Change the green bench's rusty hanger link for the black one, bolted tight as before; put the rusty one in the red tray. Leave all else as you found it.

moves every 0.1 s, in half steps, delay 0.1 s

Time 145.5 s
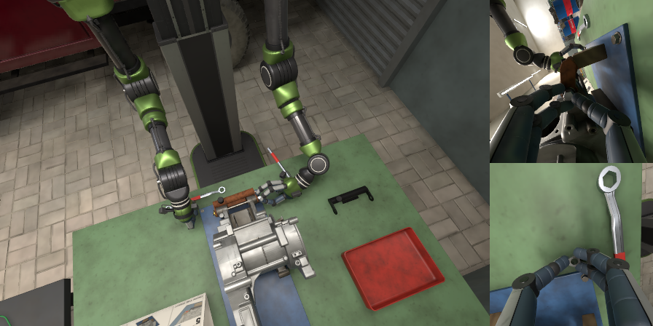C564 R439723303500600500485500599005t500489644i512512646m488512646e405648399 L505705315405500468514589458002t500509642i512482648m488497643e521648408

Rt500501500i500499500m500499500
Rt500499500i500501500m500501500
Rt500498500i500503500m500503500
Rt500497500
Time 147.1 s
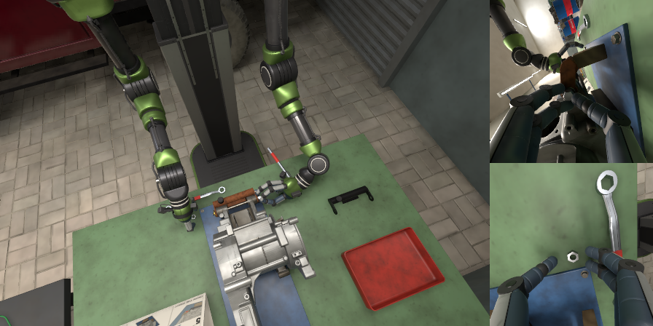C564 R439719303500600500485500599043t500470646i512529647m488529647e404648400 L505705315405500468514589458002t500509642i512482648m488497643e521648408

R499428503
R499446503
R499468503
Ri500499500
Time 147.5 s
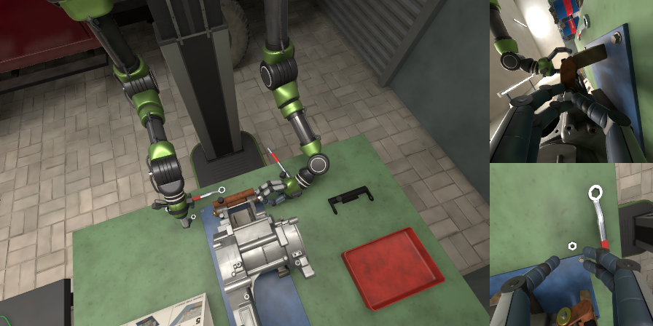C564 R439707303501600500485500599034t500474646i512525647m488525647e404648401 L505705315405500468514589458002t500509642i512482648m488497643e521648408

hold
hold
hold
Rt500495501i500505501m500505501
Rt500481504i500519504m500519504
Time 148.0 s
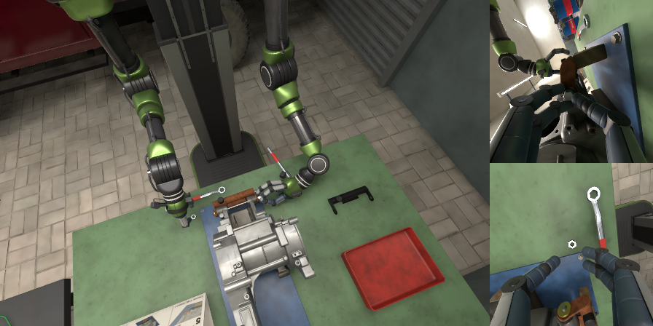C564 R439706303500600500485500599033t500474646i512524647m488524647e404648401 L505705315405500468514589458002t500509642i512482648m488497643e521648408

Rt500468504i500537503m500532503
Rt500461500i500540499m500541499
Rt500471497i500529496
Rt500481496i500517496m500520496
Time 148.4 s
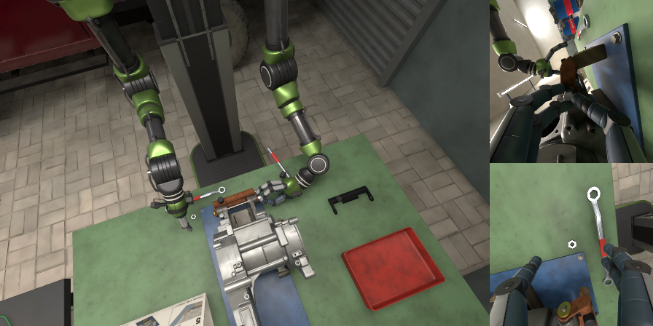C564 R439706303500600500485500599106t500438649i512562650m488561650e404648401 L505705315405500468514589458002t500509642i512482648m488497643e521648408

Rt500491497
hold
Rt500501499i500499499m500499499
R515502508513502496500t500510500i500489500m500489500
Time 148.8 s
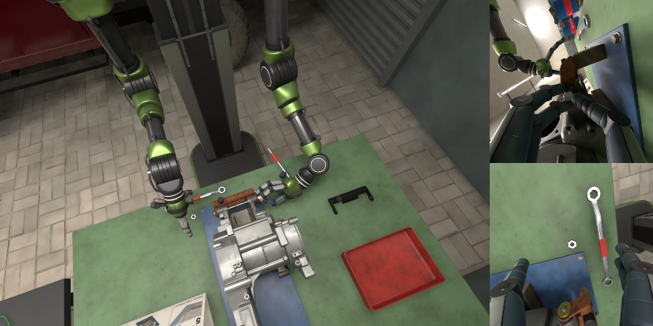C564 R439706303500600500485500599126t500426646i512573647m488574647e404648401 L505705315405500468514589458002t500509642i512482648m488497643e521648408

R536504516532502490500t500511500i500489500m500489500
R556506525553504482500t500511499i500489499m500490499
R563504529568504477500t500510499i500490499m500490499
R548500525576508476500t500511500i500489500m500490500
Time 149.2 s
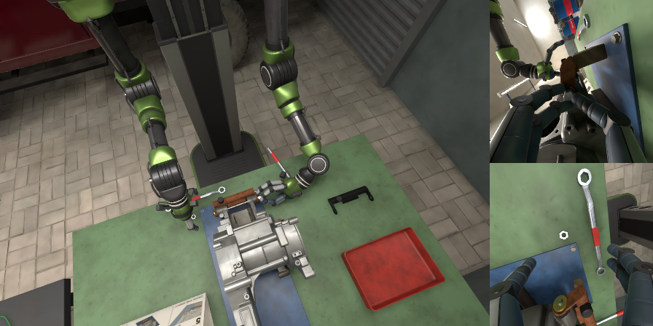C564 R446707306507598519486482597105t500438646i512560647m488561647e406649395 L505705315405500468514589458002t500509642i512482648m488497643e521648408

R524496518581510479500t500512500i500488500m500488500
R497496505583512483500t500512499i500487497m500488499
R484496495581516485500t500512495i500488494m500489496
R481496487577524485500t500512489i500487487m500488490
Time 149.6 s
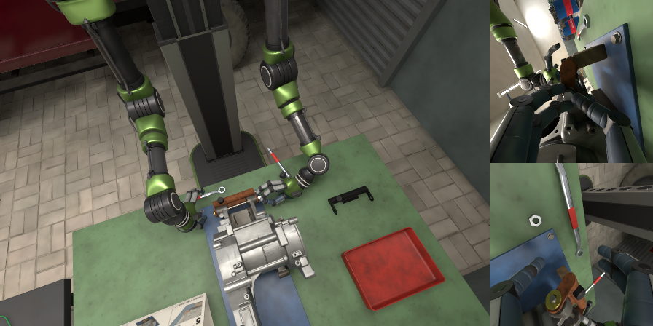C564 R450707310519578560487442580075t500453645i512544645m488546646e413648377 L505705315405500468514589458002t500509642i512482648m488497643e521648408

R487492485570536483500t500513485i500488487m500487485
R498490486561550481500t500511489i500489491m500489488
R506488486553560482500t500511494i500491496m500490493
R512488486545566484500t500502499i500499499m500499500
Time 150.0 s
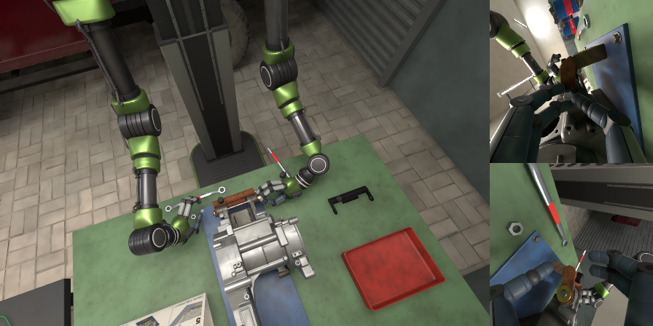C564 R449705308541546578494415553044t500469631i512529632m488530632e414644358 L505705315405500468514589458002t500509642i512482648m488497643e521648408

R516490483543568485500t500502499i500498499m500498499
R518496484543570485500t500504498i500496499m500497499
R520500483544570486500t500512494i500491496m500491496
R520502483544566486500t500501500i500499500m500499500
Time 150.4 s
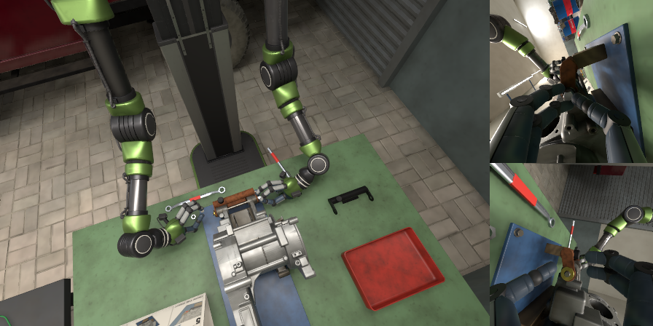C564 R453703304573522564502405530035t500474629i512525630m488527630e410643355 L505705315405500468514589458002t500509642i512482648m488497643e521648408

R518504484542560487500t500505499i500496499m500495499
R517504486536550489500t500496503i500502502m500501502
R514504490529540491500t500498502
R508502493518526497500
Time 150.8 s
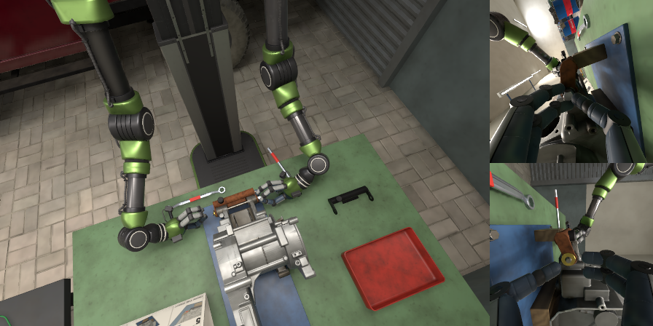C564 R457704301592504540501400506029t500477628i512522630m488523630e408644356 L505705315405500468514589458002t500509642i512482648m488497643e521648408

hold
Ri500501500
hold
R499498504499500498500
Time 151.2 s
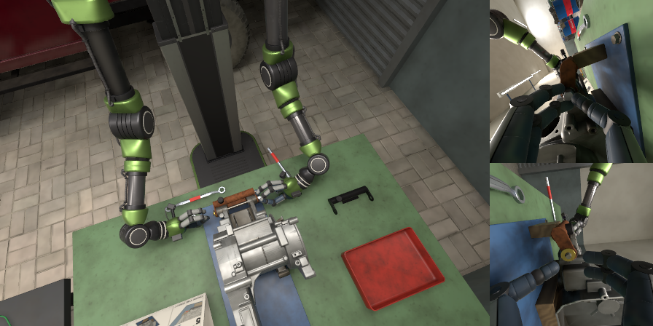C564 R458704300595501532501400500032t500475630i512524631m488524631e408644358 L505705315405500468514589458002t500509642i512482648m488497643e521648408

hold
hold
R499498503500500500500
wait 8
R506500505
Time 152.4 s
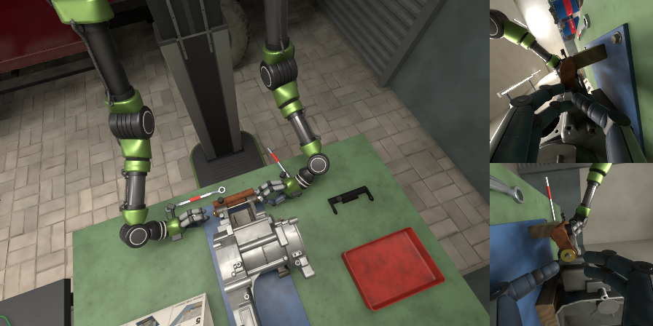C564 R458704300595500532500400500032t500475630i512524631m488524631e408644358 L505705315405500468514589458002t500509642i512482648m488497643e521648408

R513502507
R519504509
R522504510
R522504510
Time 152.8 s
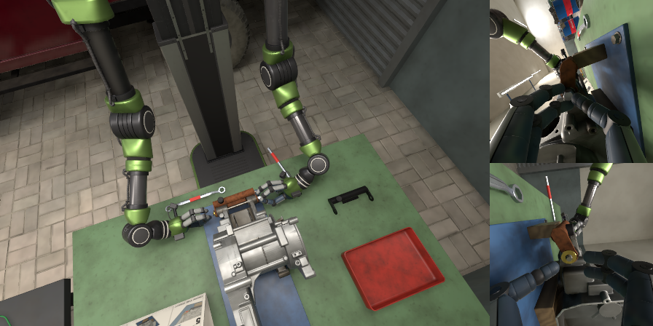C564 R460704300595500532500400500032t500475630i512524631m488524631e408644359 L505705315405500468514589458002t500509642i512482648m488497643e521648408

R519502509
R515500508
R513498507
hold
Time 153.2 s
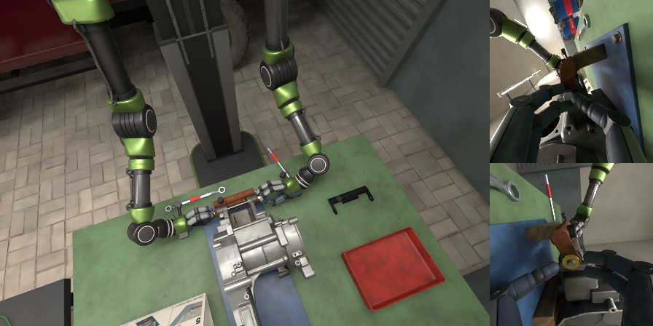C564 R463705302595500532500400500032t500475630i512524631m488524631e409645359 L505705315405500468514589458002t500509642i512482648m488497643e521648408

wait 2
Rt500503500i500497500m500497500
Rt500502499i500498499m500498499
Rt500502500i500498500m500498500
Rt500502499m500498499
Rt500503500i500497500m500497500
Rt500501500i500499500m500499500
Rt500503499i500498499m500498499
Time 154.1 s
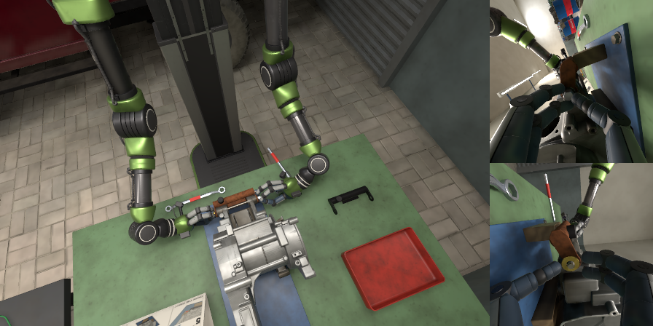C564 R464705302595500532500400500024t500479629i512521630m488520630e410645360 L505705315405500468514589458002t500509642i512482648m488497643e521648408

Rt500501500i500499500m500499500
Rt500502499i500498499m500498499
Rt500500501i500500501m500500501
Rt500502500i500499500m500499500
Rt500504501i500496501m500496501
hold
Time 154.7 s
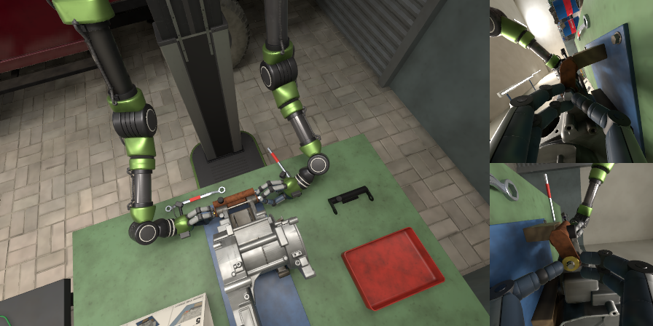C564 R464705302595500532500400500020t500482629i512519630m488519630e410645360 L505705315405500468514589458002t500509642i512482648m488497643e521648408

Rt500504500i500495500m500495500
Rt500505500i500495500m500495500
Rt500505500i500498500m500499500
Rt500501500i500499499
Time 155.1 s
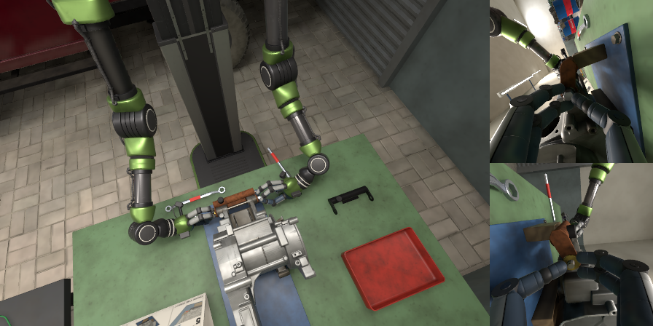C564 R464705302595500532500400500012t500486630i512515631m488515631e410645360 L505705315405500468514589458002t500509642i512482648m488497643e521648408

R501498504t500502498i500497498m500497498
Rt500503497i500495497m500495497
Ri500496498m500496498
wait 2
R499498503
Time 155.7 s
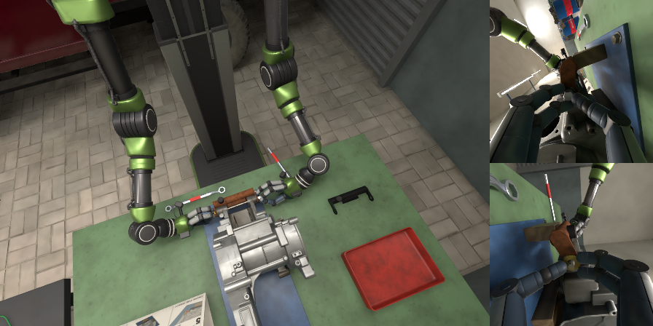C564 R464705302595500532500400500012t500485629i512515631m488515631e410645360 L505705315405500468514589458002t500509642i512482648m488497643e521648408

R497498503
R494498502
R492498500
R492498500
R489498499
R489498499
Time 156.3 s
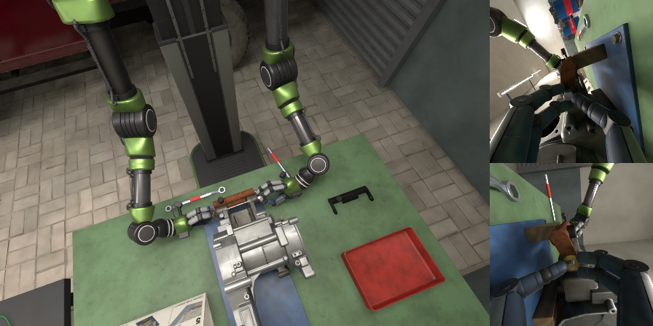C564 R463705302595500532500400500012t500485629i512515631m488515631e409645360 L505705315405500468514589458002t500509642i512482648m488497643e521648408

R487498500
R487498500
R487498498
R489498499
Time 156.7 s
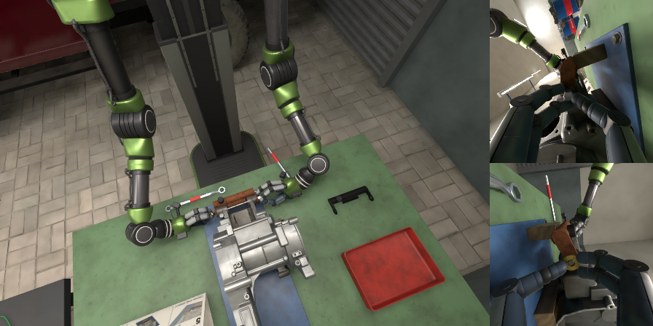C564 R461705301595500532500400500012t500485629i512515631m488515631e409645359 L505705315405500468514589458002t500509642i512482648m488497643e521648408

hold
hold
hold
hold
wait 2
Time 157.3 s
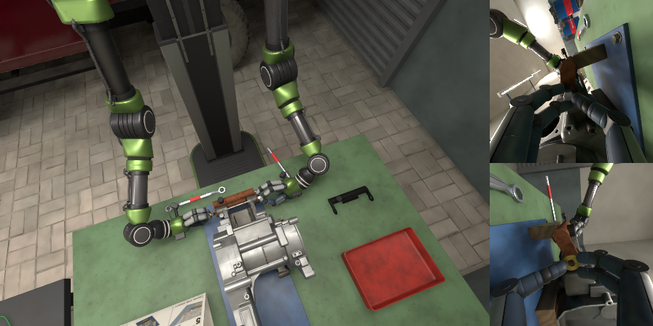C564 R460705301595500532500400500012t500485629i512515631m488515631e409644359 L505705315405500468514589458002t500509642i512482648m488497643e521648408

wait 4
R476504511486488509500
R453510523472476517500
R427512533458462526500
R417512536449454532500
R426512531444450536500
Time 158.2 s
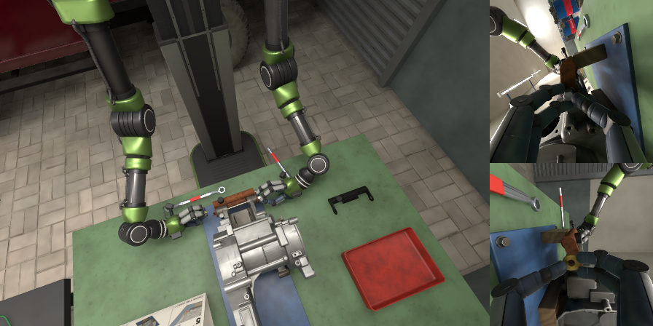C564 R454707304591512541507401513012t500485629i512515631m488515631e408645361 L505705315405500468514589458002t500509642i512482648m488497643e521648408

R444514523443448539500
R472518511443448540500
R493520498442448541500
R505518488442450541500
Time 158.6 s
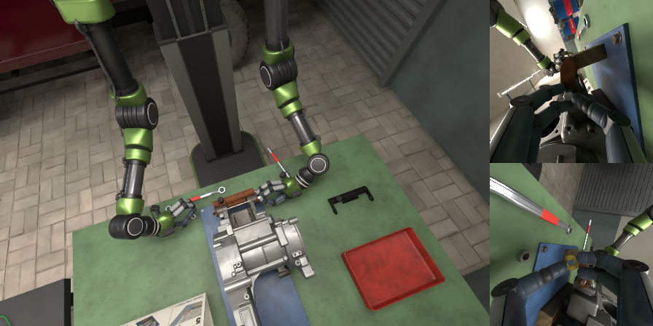C564 R443710308570545555519414547012t500485629i512515631m488514631e409647369 L505705315405500468514589458002t500509642i512482648m488497643e521648408

R505516484442450541500
R506514479441450539500
R510514478440452537500
R520514477437452534500
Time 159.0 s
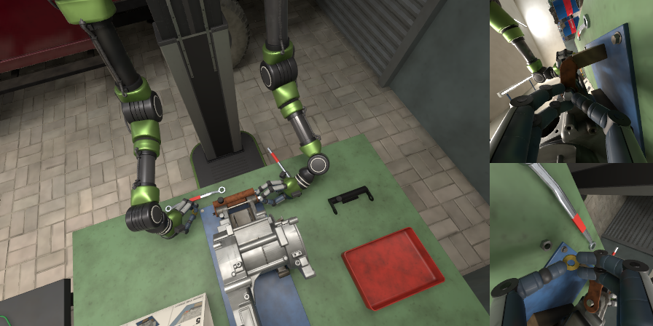C564 R443714305539577551518439577012t500485629i512515631m488514631e411648375 L505705315405500468514589458002t500509642i512482648m488497643e521648408

R530516482437454532500
R537516493437454528500
R540514502440458523500
R536512508449466518500 Lm500496502
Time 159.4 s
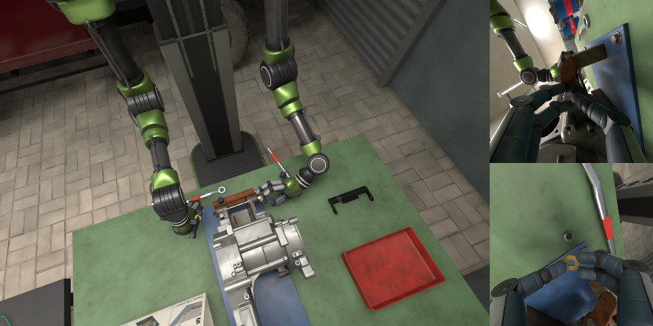C564 R447717301511596527502473596012t500485629i512515631m488514631e411649384 L505705315405500468514589458002t500509642i512482648m488497643e521648408

R528510508459474510500
R517514507475484506500
R508516504486490502500
R503520503
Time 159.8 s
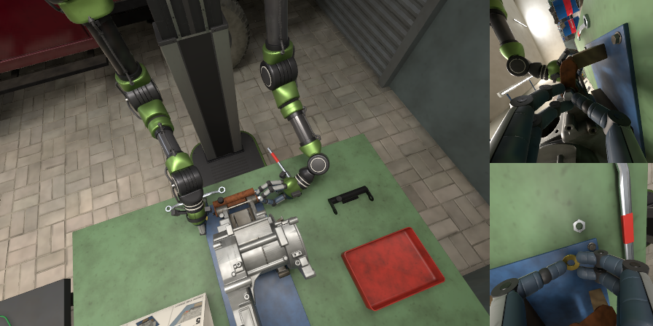C564 R452719301500600503486498599012t500485629i512515631m488514631e407649392 L505705315405500468514589458002t500509642i512482648m488497643e521648408

R501522502
R499522503
R498520501
R499514503
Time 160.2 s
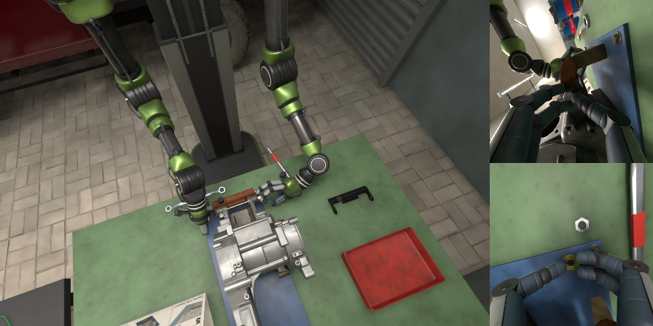C564 R452723301500600500484500599012t500485629i512515631m488514631e407649392 L505705315405500468514589458002t500509642i512482648m488497643e521648408

hold
R499502503
hold
hold
Rt500502499i500498499m500498499
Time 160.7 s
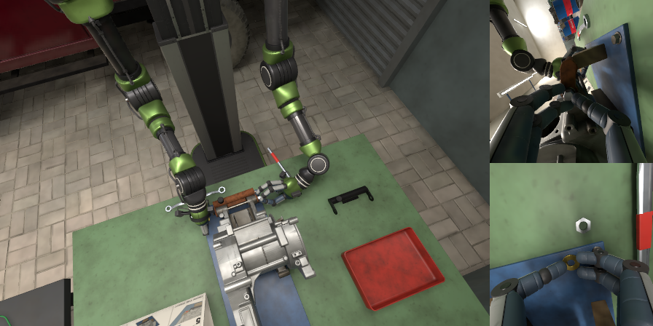C564 R452725301500600500485500599012t500485629i512515631m488515631e407649392 L505705315405500468514589458002t500509642i512482648m488497643e521648408

Rt500501500i500499500m500499500
Rt500499500i500501500m500501500
Rt500497500i500503500m500503500
Rt500496500i500504500
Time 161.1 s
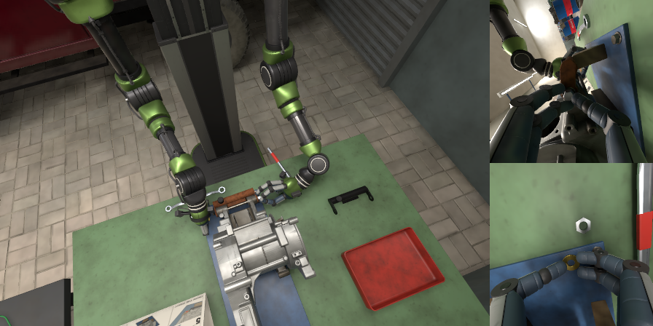C564 R452725301500600500485500599013t500485629i512515631m488515631e407649392 L505705315405500468514589458002t500509642i512482648m488497643e521648408

Rm500503500
hold
Ri500504501
Rt500496500i500508501m500504500
Ri500509502
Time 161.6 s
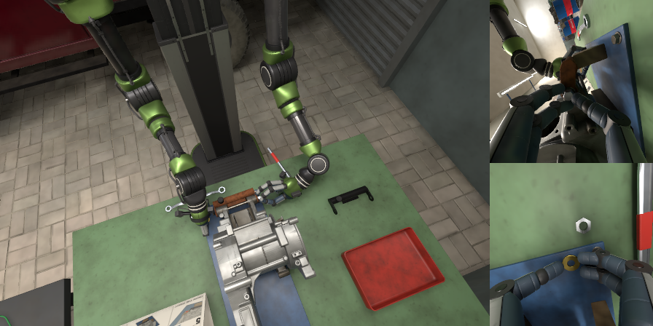C564 R452725301500600500485500599019t500481629i512517630m488518631e407649391 L505705315405500468514589458002t500509642i512482648m488497643e521648408

Rt500496501i500509502
hold
R497494503t500496501i500510502m500504500
R497478505t500496500i500510501
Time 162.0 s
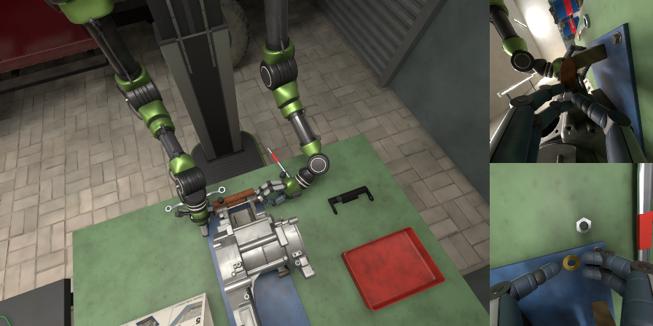C564 R452725301500600500485500599028t500477629i512522630m488522631e407649391 L505705315405500468514589458002t500509642i512482648m488497643e521648408

R494454506i500509502
R486428510i500505501
R474408518i500497500
R462398526i500494499
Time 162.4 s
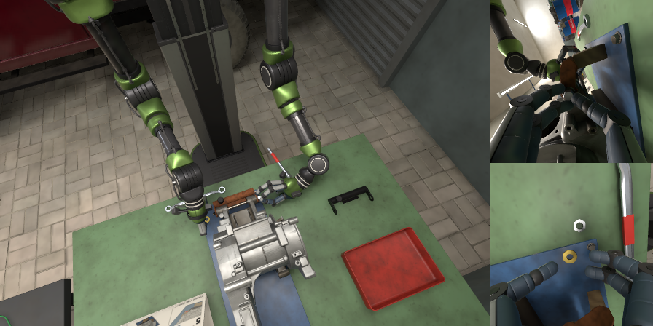C564 R451717302500600500485500599038t500474629i512531632m488525631e406649393 L505705315405500468514589458002t500509642i512482648m488497643e521648408

R455398531
R453404531
R459416529
R465430523
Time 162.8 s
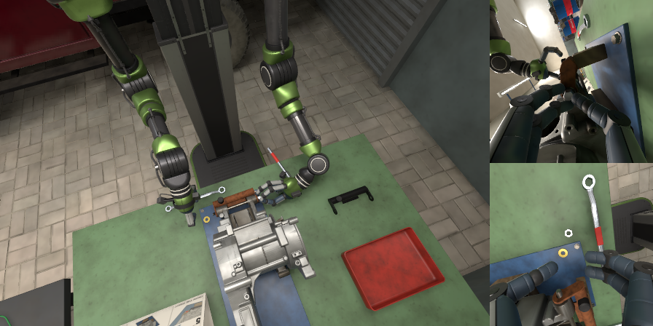C564 R444701307500600500485500599035t500474629i512526631m488525631e403648401 L505705315405500468514589458002t500509642i512482648m488497643e521648408

R476450518
R485472511
hold
hold
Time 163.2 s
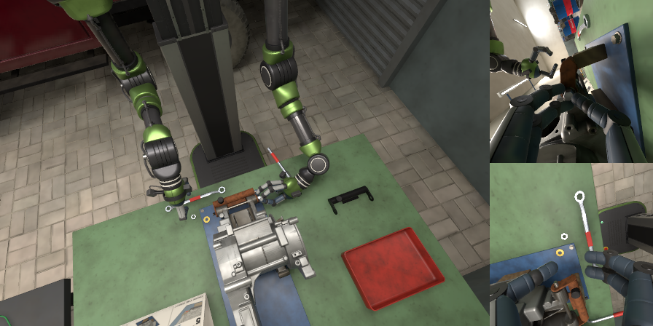C564 R440693309500600500485500599035t500474629i512525631m488525631e402647405 L505705315405500468514589458002t500509642i512482648m488497643e521648408

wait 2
Rt500495505i500504505m500504504
Rt500481514i500518513m500518513
Rt500464516i500536516m500536516
Rt500459510i500540510m500540510
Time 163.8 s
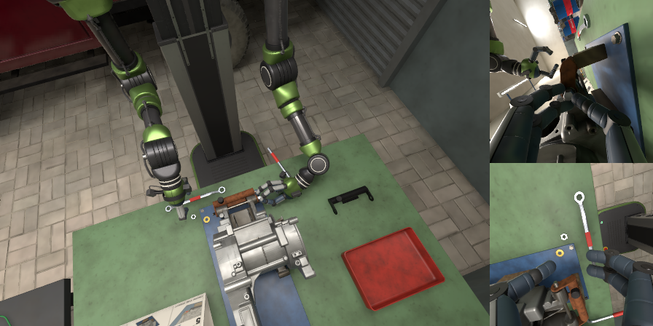C564 R440693309500600500485500599048t500467636i512532637m488531637e402647405 L505705315405500468514589458002t500509642i512482648m488497643e521648408

Rt500472503i500526503m500526503
Ri500513499m500513499
Rt500495499i500506499m500506499
hold
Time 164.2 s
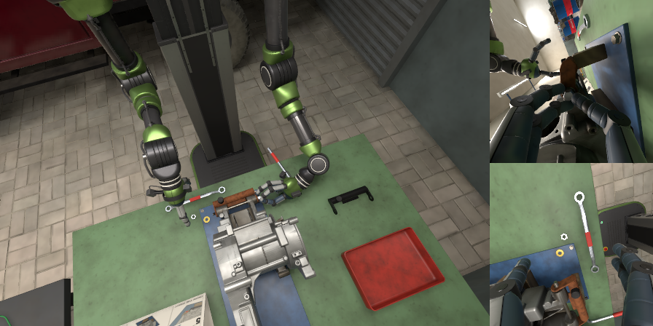C564 R440693309500600500485500599126t500427646i512570647m488570647e402647405 L505705315405500468514589458002t500509642i512482648m488497643e521648408

hold
Rm500501500
hold
R499498503
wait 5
R527490506488496495500t500507500i500492500m500493500 Lt500492496i500512496m500498501
R560478511475490493500t500512500i500487500m500487500 Lt500499499i500502499m500499500
R595466515465484490500t500512500i500488500m500488500 Lt500501500i500499500
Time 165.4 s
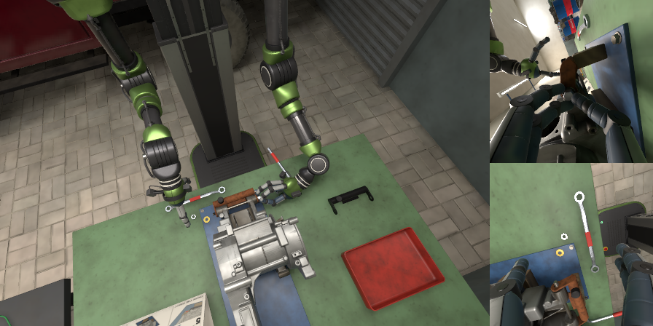C564 R441692309500600499484501599126t500427646i512572646m488572647e401647405 L505705315405500468514589458002t500509642i512482648m488497643e521648408

R612460516461480489500t500511500i500488500m500489500 L496500508
R616466508468480491500t500511500i500488500m500488500 L502500508t500501500i500497500m500497501
R608474498475482493500t500511500i500488500m500488500 L509500510t500502500i500496500m500495501
R591490489486486496500t500511500i500488500m500489500 L516500512t500509501i500493500m500483503
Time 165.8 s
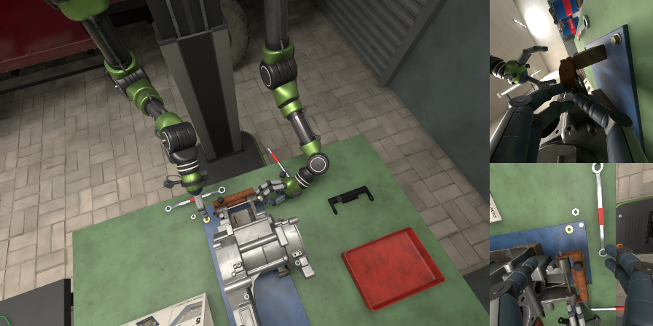C564 R458687311506598479475522594097t500442646i512555647m488556647e395647405 L505705315405500468515589457005t500511643i512480648m488498642e521648408

R569504485t500511500i500488500m500488500 L521500512t500512501i500497499m500478503
R543508489498496501500t500511500i500488500m500488500 L519500509t500510502i500500499m500478503
Rt500511500i500488500m500488500 L514500506t500504501i500502499m500491501
Rt500512500i500488500m500488500 L508498504t500501501m500499501
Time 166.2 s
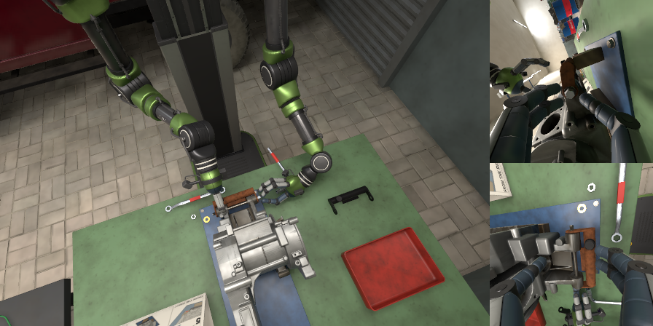C564 R471686308509596474470528591069t500456646i512541647m488542647e399648398 L508706317405501468515589458028t500522644i512476647m488478646e522648408

Rt500512500i500488500m500488500 L503498503m500503501
Rt500512500i500489500m500488500 Li500501500
Rt500506500i500495500m500495500 Lm500502500
Rt500506500i500496500m500495500
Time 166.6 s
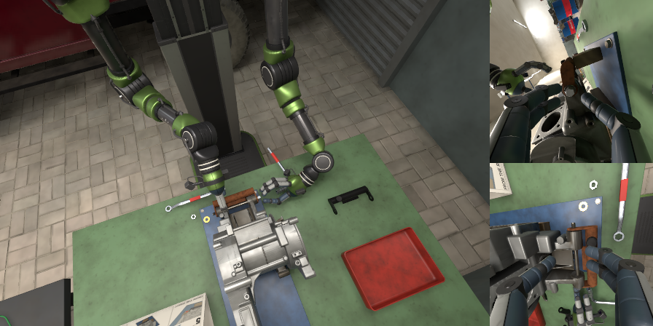C564 R472686308508596474470527591041t500470646i512527647m488528647e399648397 L509706317405501468515589457029t500523645i512477647m488477647e522648408

Rt500504498i500497499m500497499
Rt500503500i500498500m500498500 B497503500
Rt500507498i500495499m500495499 B490513500
Rt500499500i500501500m500500501 B480526500
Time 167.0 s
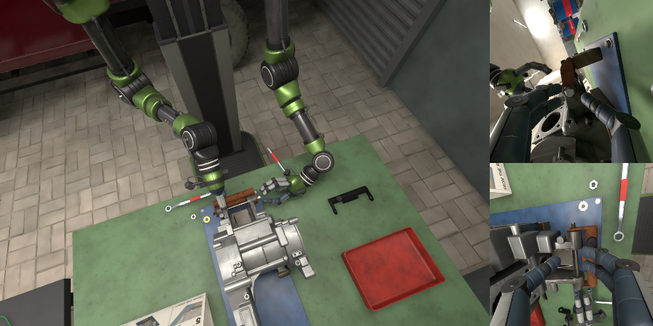C564 R472687308509596474470527591031t500476645i512523646m488523646e400648398 L509706317405501468515589458028t500523645i512478647m488478647e522648409

Rt500499500i500501500 B473535500
Rm500501500 B471536500
Rt500499501 B476530500
B486518500
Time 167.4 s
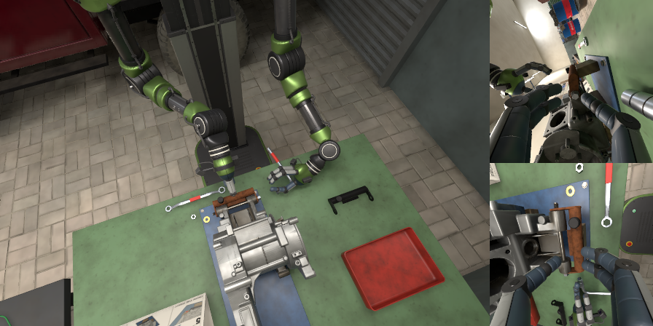C564 R481686322509596474470528591030t500476645i512523646m488523647e408648411 L518705331405500468515589457028t500523645i512478647m488478647e531648422

hold
hold
hold
hold
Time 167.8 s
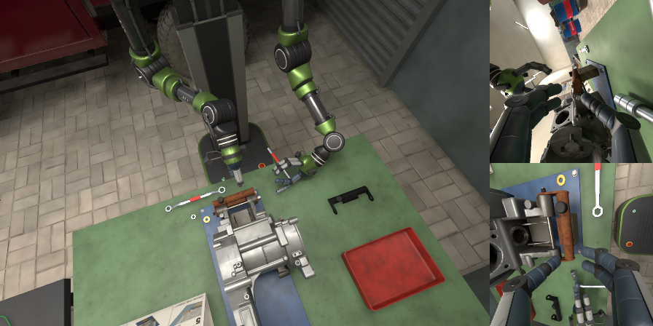C564 R484686326508596474470528591030t500476646i512523646m488522646e411648416 L521705336405501468515589457028t500523645i512478647m488478647e534648426

hold
hold
hold
hold
